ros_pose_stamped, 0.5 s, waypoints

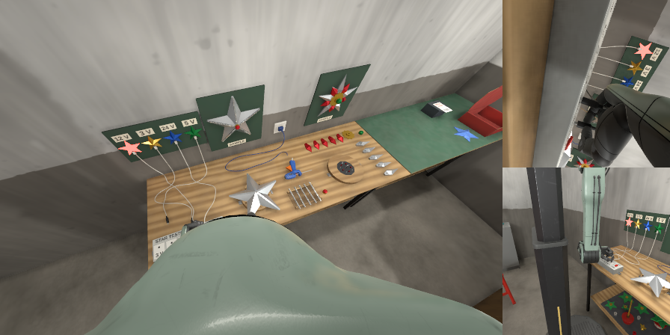R 358 164 72, 41 -85 -33, 91 42 6, 0, tips 20 41 129, 25 66 131, 8 54 76, -13 51 67. Base. Camera 100 -12 916, 56 -9 -83, -17 -99 0
pose: {position: {x: 0.3579, y: 0.1636, z: 0.0717}, orientation: {x: 0.455, y: 0.677, z: -0.292, w: 0.499}}
gripper: {position: 0.0000}
thumb: {thumb_x: 0.0201, thumb_y: 0.0413, thumb_z: 0.1288}
index: {index_x: 0.0245, index_y: 0.0662, index_z: 0.1315}
middle: {middle_x: 0.0083, middle_y: 0.0539, middle_z: 0.0758}
ring: {ring_x: -0.0134, ring_y: 0.0513, ring_z: 0.0672}
base: {forward: 0.0000, left: 0.0000, turn_left: 0.000}

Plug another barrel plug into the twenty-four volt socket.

pose: {position: {x: 0.3576, y: 0.1626, z: 0.0681}, orientation: {x: 0.453, y: 0.678, z: -0.294, w: 0.499}}
thumb: {thumb_x: 0.0245, thumb_y: 0.0593, thumb_z: 0.1192}
index: {index_x: 0.0286, index_y: 0.0490, index_z: 0.1204}
middle: {middle_x: 0.0082, middle_y: 0.0536, middle_z: 0.0760}
ring: {ring_x: -0.0135, ring_y: 0.0522, ring_z: 0.0674}
base: {forward: -0.0001, left: 0.0000, turn_left: 0.001}
